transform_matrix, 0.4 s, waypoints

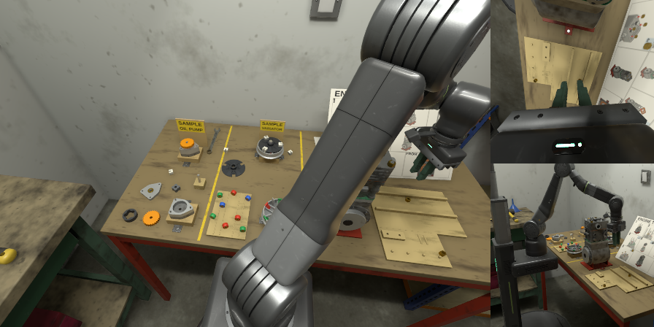R 428 -408 1018, 1 -4 -100, 96 29 0, 18. Base. Head 9 46. Camera -89 10 1517, 69 11 -72, 15 -99 0
matrix: -0.288 0.957 0.014 0.428 0.957 0.289 -0.042 -0.408 -0.044 0.002 -0.999 1.018; gripper: 0.018
base: 0.000 0.000 0.000
head: 0.151 0.800

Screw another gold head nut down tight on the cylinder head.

matrix: -0.714 0.698 0.047 0.447 0.697 0.716 -0.046 -0.438 -0.066 0.000 -0.998 0.962
head: 0.148 0.798
